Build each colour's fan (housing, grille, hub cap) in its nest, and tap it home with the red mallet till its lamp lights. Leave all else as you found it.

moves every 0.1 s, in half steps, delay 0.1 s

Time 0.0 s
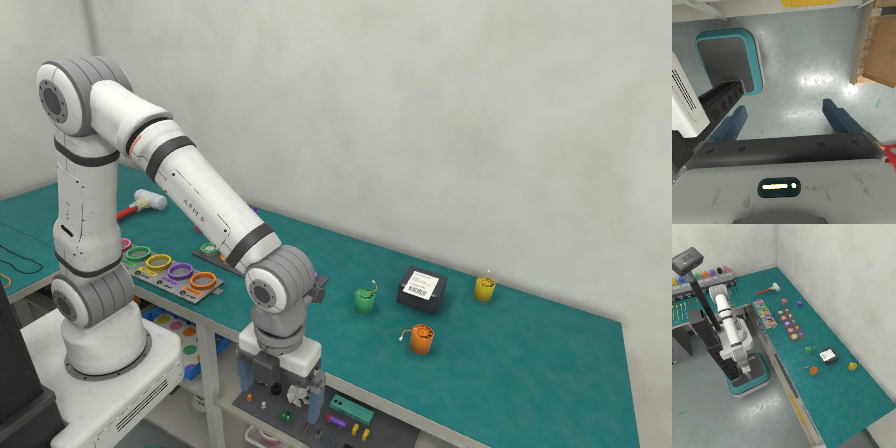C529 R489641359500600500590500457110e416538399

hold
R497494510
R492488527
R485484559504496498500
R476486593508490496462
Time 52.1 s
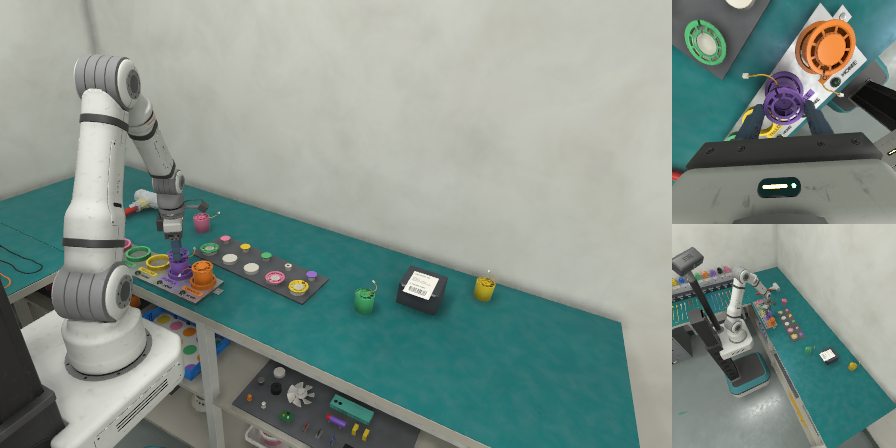C529 R393682515500600500529500404059e393547461

hold
hold
R502510501
R502518501503500500500
R500522500
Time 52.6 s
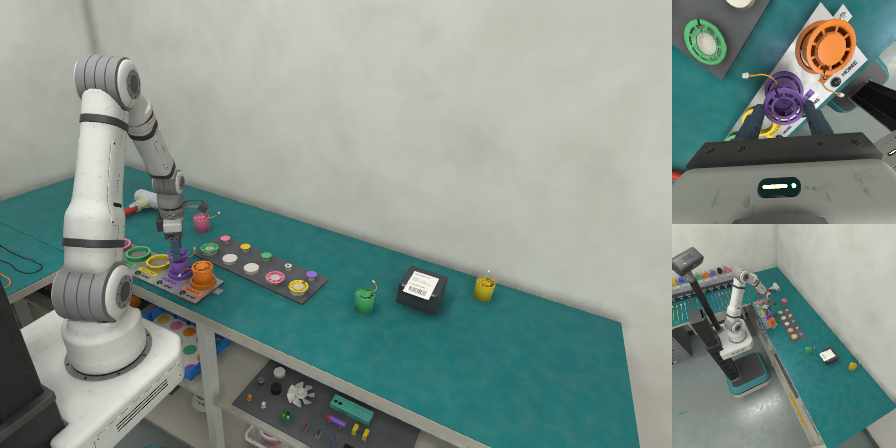C529 R393683515500600500529500404059e393548462

R500520500
R499518502
R499520502
R499522502
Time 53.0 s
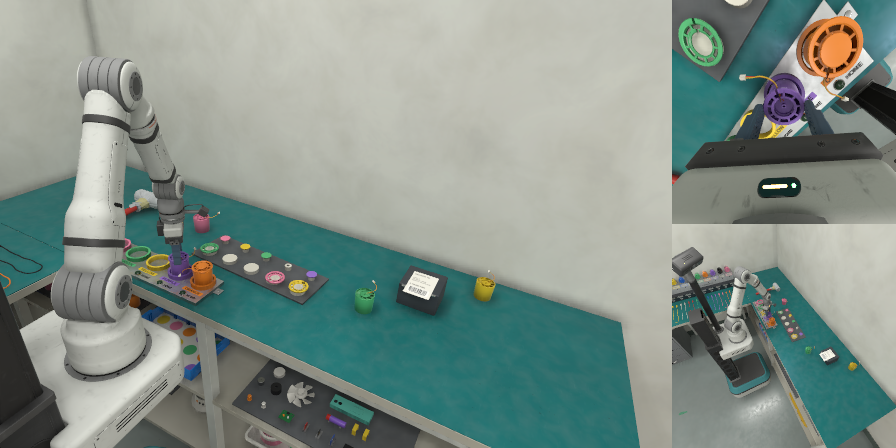C529 R393685515500600501529501404059e393548464

hold
hold
hold
R500508500
R500502500
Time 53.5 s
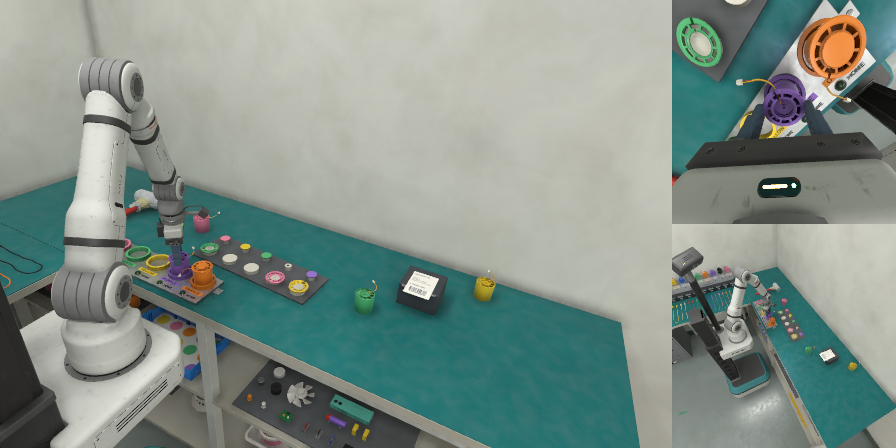C529 R393686516500600501528501404057e393549464

R500500500
R500500500500500500517
hold
hold
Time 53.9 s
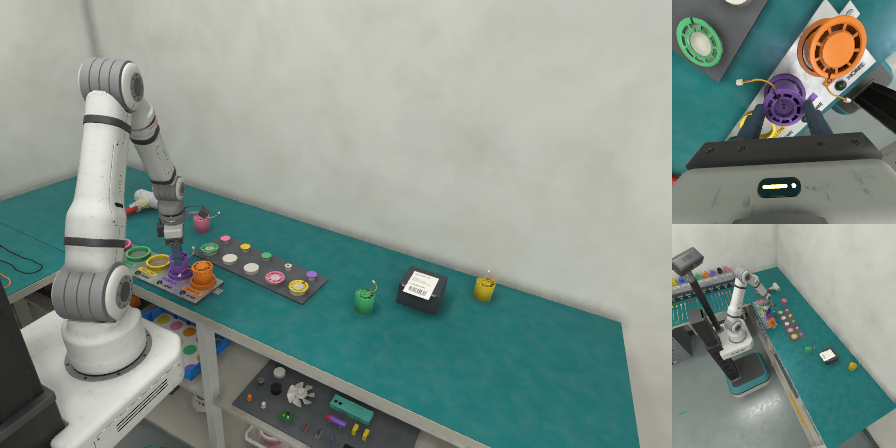C529 R393686516500600501529501404057e393549464

hold
hold
hold
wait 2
R500482500
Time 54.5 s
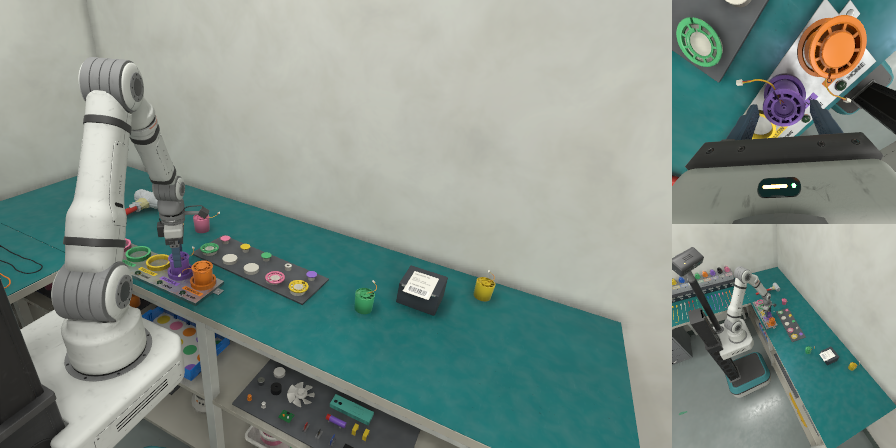C529 R393686516500600501529501404074e393549464

R503466500
R513456500500498500500
R530460500498496499500
R563470503500490500500
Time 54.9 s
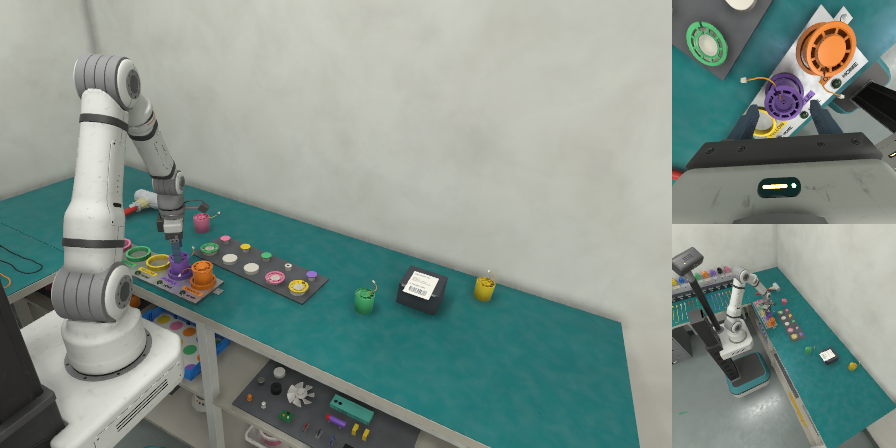C529 R395679516500600501529501404074e394546458

R596480503500486500471
R623490504500482500500
R635498506498480499500
R638504505498480499500
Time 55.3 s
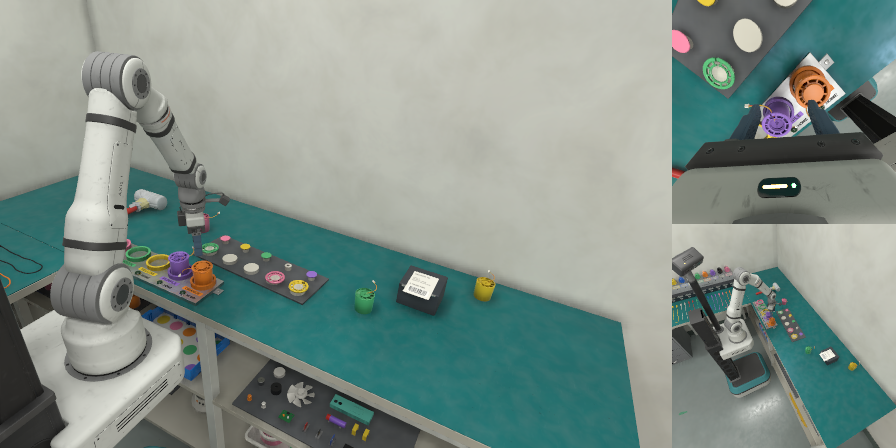C529 R412676516500600501538501407063e401545457

R638508505498480499500
R639510506500480500500
R639514506500478497500
R639516506500478497500
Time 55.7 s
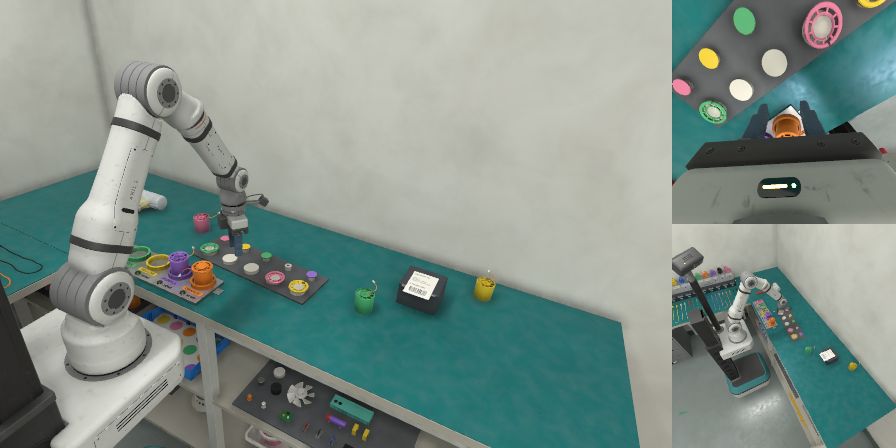C529 R440677517499600500550500414045e414549460

R638518505498480499500
R638522505500480500500
R635526506501480498500
R628530505500480497500
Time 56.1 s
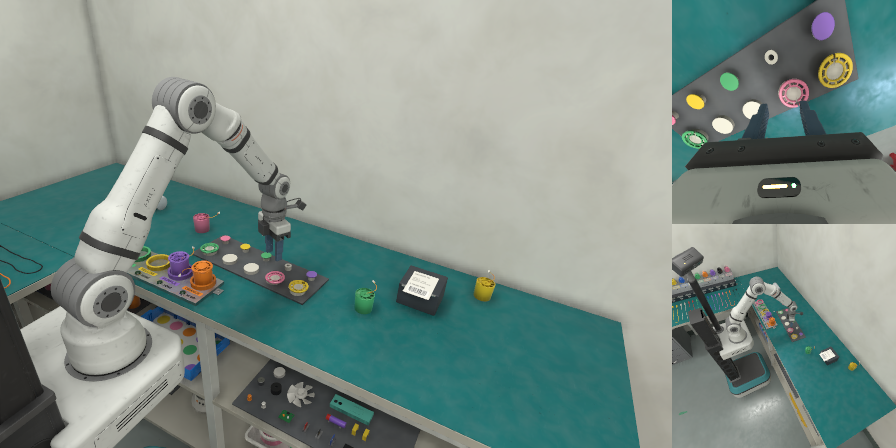C529 R472681519499600500564500423045e433560465

R615534505500482497500
R583536504498488499500
R550532504501492498500
R522520502
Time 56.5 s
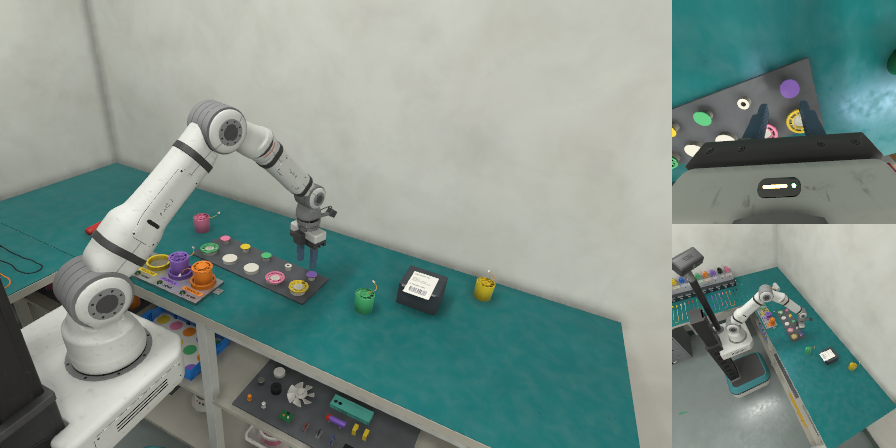C529 R493688519500600499572500431045e445569468

hold
hold
hold
hold
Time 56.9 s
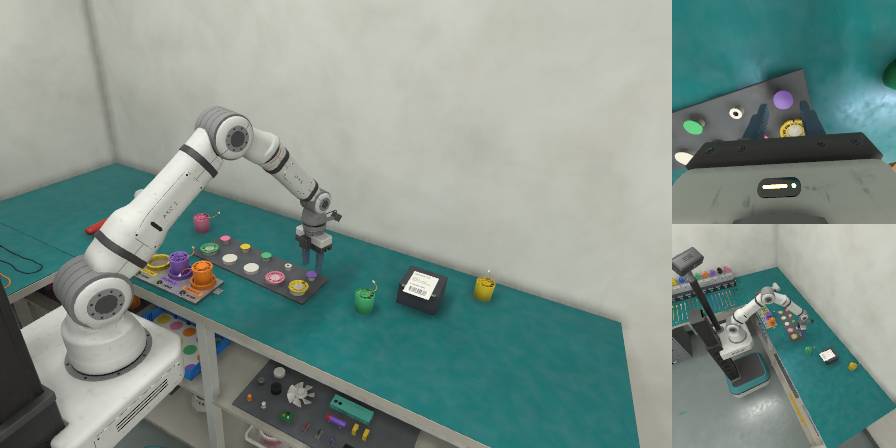C529 R495690519500600500573500432045e445570468

hold
R499514502
R499526502499502502500
R499532502
R499526502
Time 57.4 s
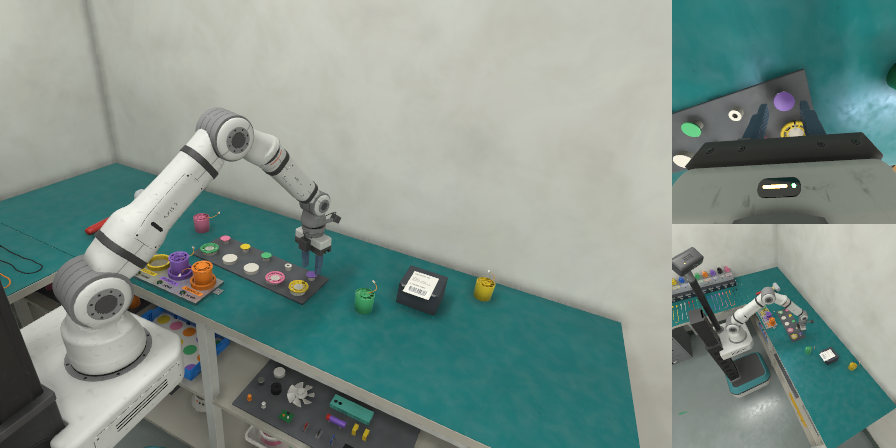C529 R494693520500600499572500431045e447573470

R500516500
hold
R500500500
R500498500500500500460
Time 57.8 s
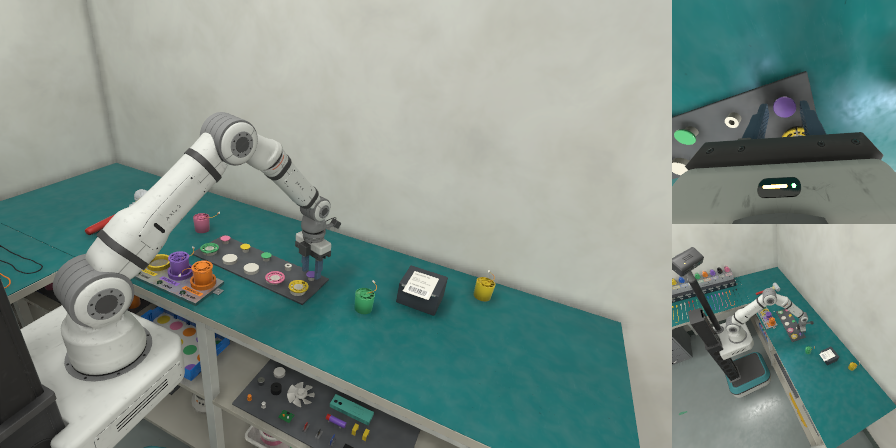C529 R494696520500600499572500431045e447574470

R500498500500500500460
R500500500500500500460
hold
R500500500500500500465
hold
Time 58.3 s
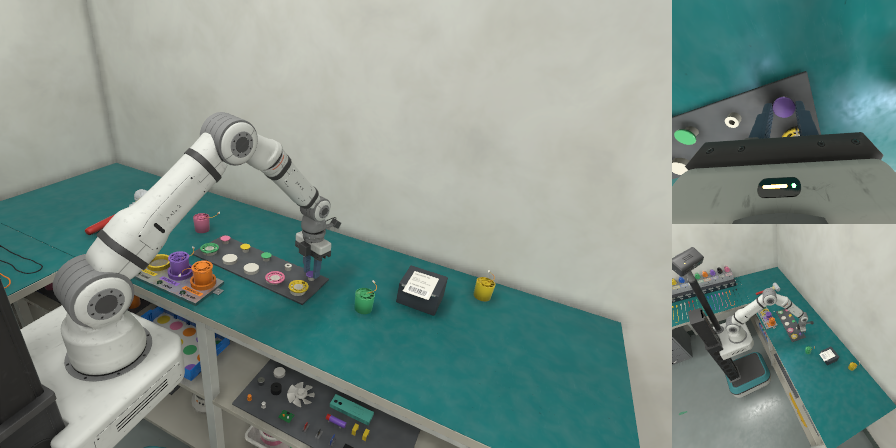C529 R494696520500600499572500431032e447574470

hold
hold
R498482499
R496466499
R484454498
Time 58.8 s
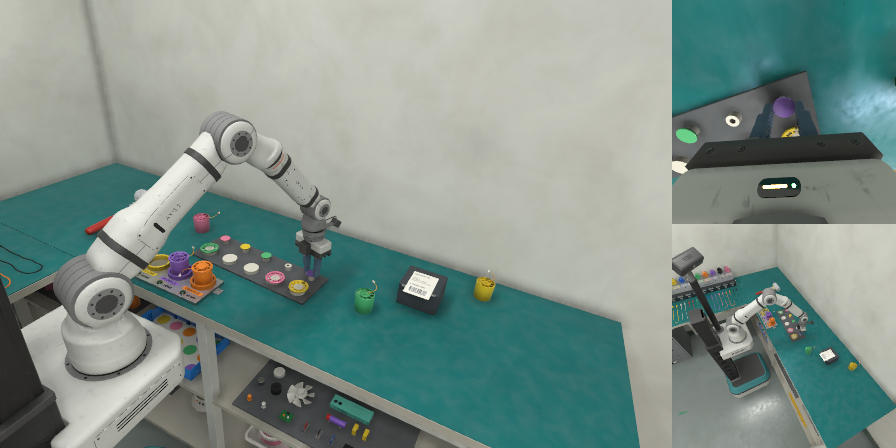C529 R494693520500600500572500431032e446572469

R466456499500498500500
R433458499500496500500
R402460495500494500500
R378464494500494500500
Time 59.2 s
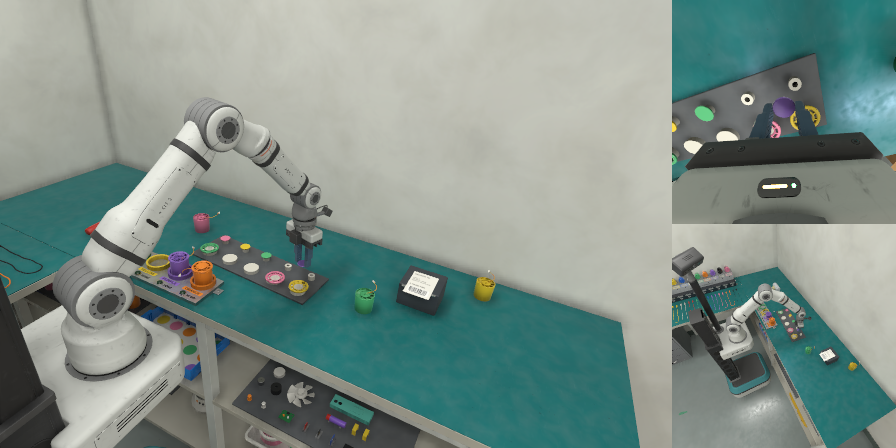C529 R485685520500600500574500432032e441566467

R369470492500494500500
R365476494499494502500
R365478494499492502500
R365482494499492502500
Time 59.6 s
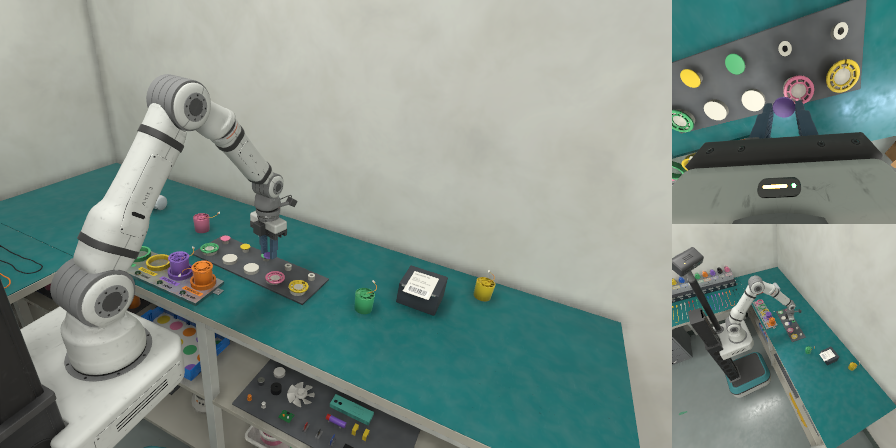C529 R454679518501600499577499436032e421553462

R365484494502494501500
R365486494500494503500
R365488494499494502500
R365494494499492502500
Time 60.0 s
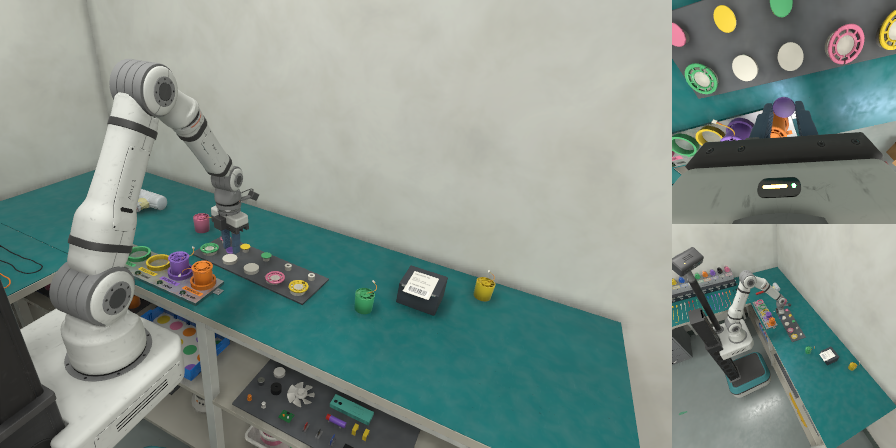C529 R430676517500600500580500440032e411548459

R365498494500492500500
R372502495502494501500
R386508498500494503500
R416516498
